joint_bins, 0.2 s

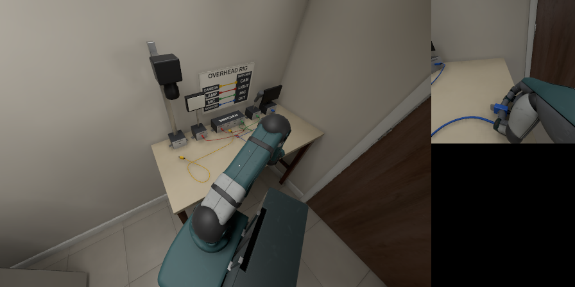R joints 101 55 104 -34 58, -26 -646 869, 41 -56 -72, -80 -59 0, 1, tips 17 35 106, 19 56 108, 6 45 63. Torso joints 677. Base. Head -59 47. Camera -19 104 1629, 36 -59 -73, -86 -52 0

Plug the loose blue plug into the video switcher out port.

132 133 116 135 127 1 128 128 128 128 128 128 128 128 128 128 128 128 128 128 128
